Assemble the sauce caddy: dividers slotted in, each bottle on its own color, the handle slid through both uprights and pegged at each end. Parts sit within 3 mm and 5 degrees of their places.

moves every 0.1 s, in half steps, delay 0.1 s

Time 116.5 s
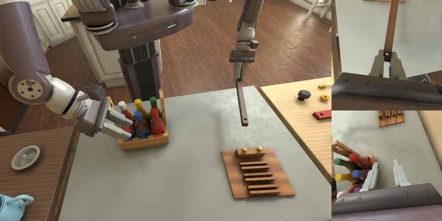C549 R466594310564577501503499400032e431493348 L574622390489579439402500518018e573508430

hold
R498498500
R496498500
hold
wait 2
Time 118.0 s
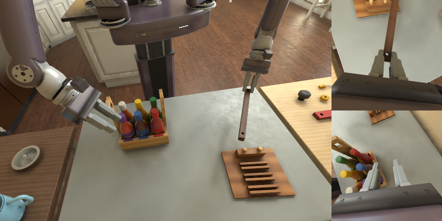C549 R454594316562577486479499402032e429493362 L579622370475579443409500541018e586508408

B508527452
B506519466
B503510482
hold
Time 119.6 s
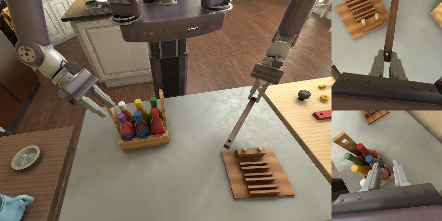C549 R449592330561575475464498407032e429489376 L577618356462579452422501563018e591504393

R518476594498502488500 L480466506500534500500
R520478594496502486500 L478468506500534500500
R520482594496500486500 L478468506500534500500
R518486592496500488500 L476472506500536500500
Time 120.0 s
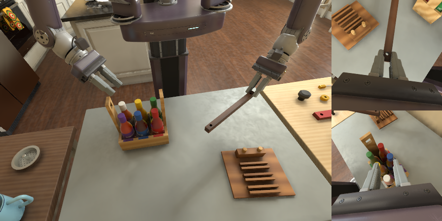C549 R452588347566570472462498408032e428483387 L573611358452579461438501578018e590498392

R517488588498500490500 L474474506500534502500
R515492570498500492500 L472476504500534502500
R511496552500500494500 L466478505498534502500
R504498528 L462482503498532500500
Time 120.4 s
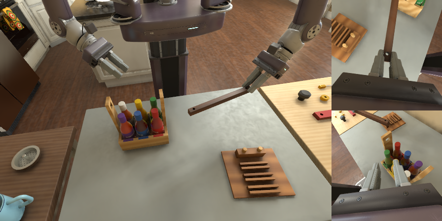C549 R456585367571563468460498408032e425481396 L567605359443579477463500593018e587494390

L460486503500530500500
L460490501500522502500
R500500502 L464496499500514502500
L478498500
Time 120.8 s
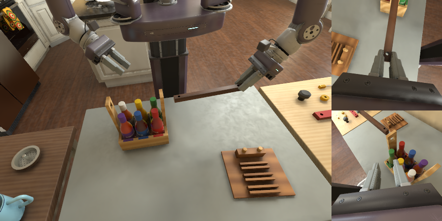C549 R457585370572562469460499408032e425481398 L559602359440579490484501599018e581493386

hold
hold
hold
R500498502 L484496498
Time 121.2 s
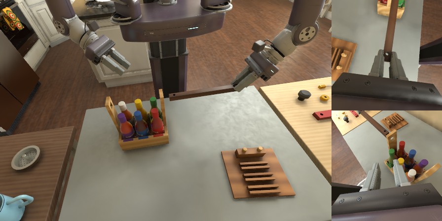C549 R457585370572562469461499408032e424481398 L556602359439579491486501599018e579493385

L468494497
L468494497
L478496500
L488498502
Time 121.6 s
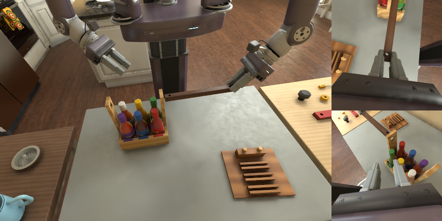C549 R457585370572562469461499408032e424481398 L551602358439579491486501599018e576492384

hold
hold
L502498502
L498498502
